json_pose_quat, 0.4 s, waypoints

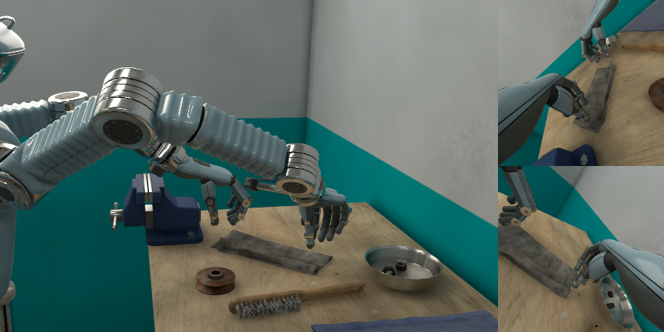R 436 -615 74, 0 0 -100, 99 10 0, 22, tips 16 70 129, 25 109 128, 6 108 127, -11 109 123, -27 112 106. L 412 -407 74, 1 0 -100, -72 69 -1, 21, tips 16 -70 129, 25 -108 127, 6 -108 127, -11 -109 123, -28 -112 106. Camera -475 -1027 500, 81 51 -27, 54 -84 3
{"right": {"position": [0.436, -0.615, 0.074], "rotation": [0.001, -0.670, -0.743, 0.001], "gripper": 0.022, "thumb": [0.016, 0.070, 0.129], "index": [0.025, 0.109, 0.128], "middle": [0.006, 0.108, 0.127], "ring": [-0.011, 0.109, 0.123], "little": [-0.027, 0.112, 0.106]}, "left": {"position": [0.412, -0.407, 0.074], "rotation": [0.002, -0.393, 0.920, -0.003], "gripper": 0.021, "thumb": [0.016, -0.070, 0.129], "index": [0.025, -0.108, 0.127], "middle": [0.006, -0.108, 0.127], "ring": [-0.011, -0.109, 0.123], "little": [-0.028, -0.112, 0.106]}}

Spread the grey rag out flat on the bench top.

{"right": {"position": [0.437, -0.615, 0.076], "rotation": [0.000, -0.671, -0.742, -0.002], "thumb": [0.016, 0.070, 0.128], "middle": [0.006, 0.109, 0.127], "ring": [-0.011, 0.109, 0.122]}, "left": {"position": [0.412, -0.407, 0.076], "rotation": [0.000, -0.393, 0.920, 0.000], "middle": [0.006, -0.109, 0.127]}}
